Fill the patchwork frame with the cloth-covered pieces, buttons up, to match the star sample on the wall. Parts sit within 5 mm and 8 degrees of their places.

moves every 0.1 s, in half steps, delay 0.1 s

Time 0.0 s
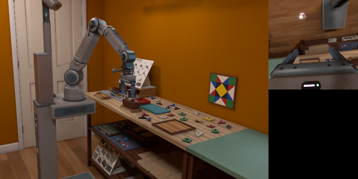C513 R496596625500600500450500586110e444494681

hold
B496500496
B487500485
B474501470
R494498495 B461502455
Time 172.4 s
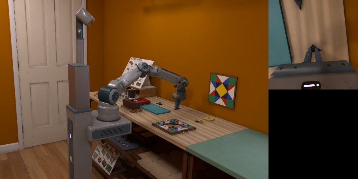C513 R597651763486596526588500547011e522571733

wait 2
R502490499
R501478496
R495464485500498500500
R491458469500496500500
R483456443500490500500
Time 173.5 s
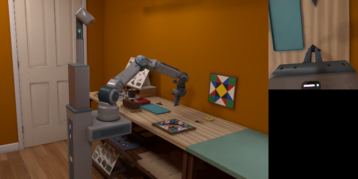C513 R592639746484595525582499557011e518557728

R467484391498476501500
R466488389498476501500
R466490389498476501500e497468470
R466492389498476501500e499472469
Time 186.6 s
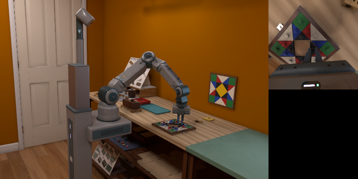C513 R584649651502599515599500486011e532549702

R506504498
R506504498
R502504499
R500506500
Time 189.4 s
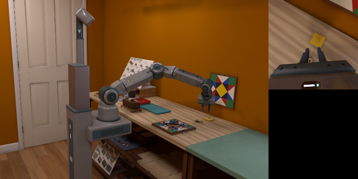C513 R639638692516590541593501462028e546567696

R535532525505504496500
R516526512503502497500
R504516501
R500506500
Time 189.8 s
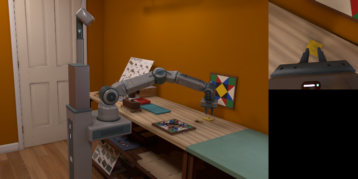C513 R645644697519588544591500459028e551576694

R500502500
hold
hold
R503510503
R505520509
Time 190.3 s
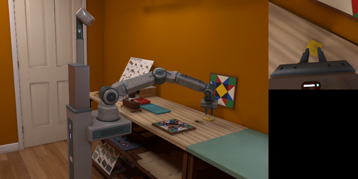C513 R646645697519588544591500459028e551576694

R506526513
R506526513
R503520510
R502512506
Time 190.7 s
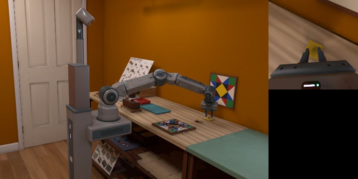C513 R647650699519588544591500459028e552580694

hold
R501502502
R500500500500500500472
R500500500
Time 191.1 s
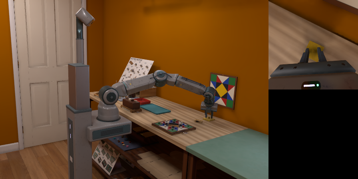C513 R647651700519588544591500459026e552580694

hold
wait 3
R500490500
R498478499
R489462493500498500500
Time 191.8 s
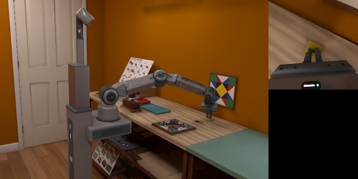C513 R647650700519588544591500459011e552579694

R477454486500494500500
R453452470500486500500e478452511
R430456456500478500500
R413464447500474500500
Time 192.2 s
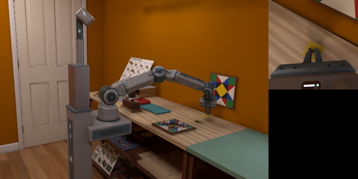C513 R642642697518588545593500464011e549572695

R405472443501472502500
R405480441499472502500
R405484441499472502500e473452494
R402488440501470502500e475460493
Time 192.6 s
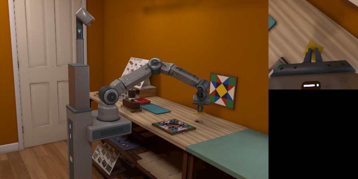C513 R620635684508588547599499485011e540556695

R400492440501470502500e478462490
R402496438501472502500e479464486
R402500438499472502500e480466483
R402506438499470502500e484472482
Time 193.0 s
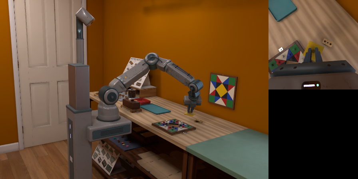C513 R599634671498588548600499505011e536548692

R404510437500472500500e488476481
R411518441500474500500
R420526449499478502500
R443536463499486502500
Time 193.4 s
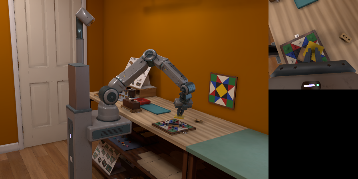C513 R580637659489588547597499524011e534543688

R468542478500492500500
R486536490
R497524497
R500512500
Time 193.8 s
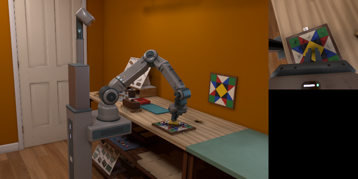C513 R574644655486588546596500529011e536545686

R500506500
R500502500
hold
hold
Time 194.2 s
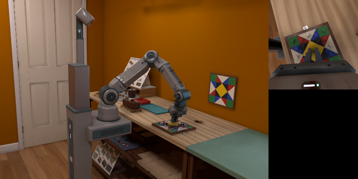C513 R574645655486588546596500529011e536546686

R500504500
R502508499
R502512499
R499512498
R499512498
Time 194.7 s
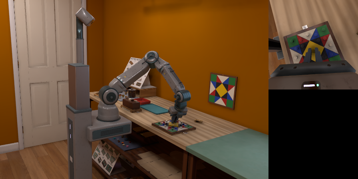C513 R574647655486588546596500529011e537547686

R500510500e506510506
R500508500
R500506500
hold
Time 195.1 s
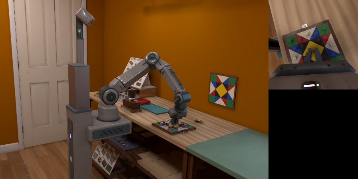C513 R574649655486588546596500529011e538549687

hold
R500502500498502501510
R500502500500502500508
hold
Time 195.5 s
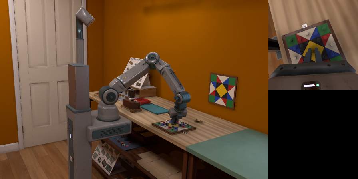C513 R574649655487588546596500529021e538549687

hold
R500494500
R500482500
R499466498498500501500
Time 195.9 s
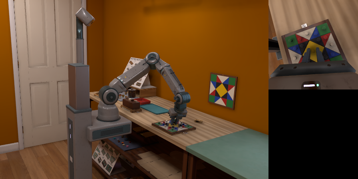C513 R574649655487588546596499529019e538548687

R501450496493500498500
R503430489484498496500
R507412475477498494500e449456524
R511404459472500492500e451460523
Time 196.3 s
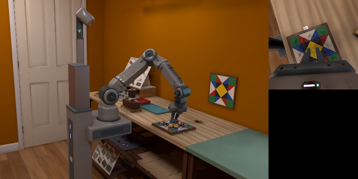C513 R574636653488591539596500529019e530540690

R513406446470500490500e457466515
R515418439472500492540e471476507
R515440441477500494540
R513468452484500496540
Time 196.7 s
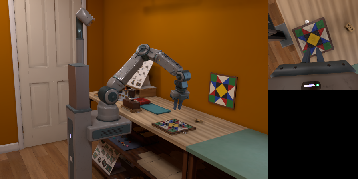C513 R577618641494598520596500529034e523534691

R509492468491500499540
R504504484498500499540
hold
hold
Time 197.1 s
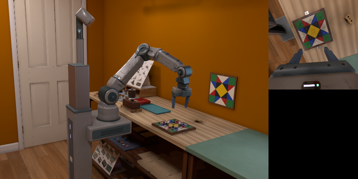C513 R578616636496599515596500529092e524535690

hold
hold
hold
hold
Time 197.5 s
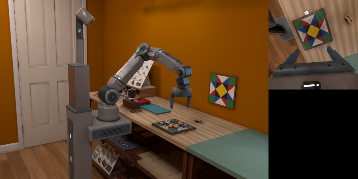C513 R578616635496599515596500529099e524535690

hold
hold
hold
hold
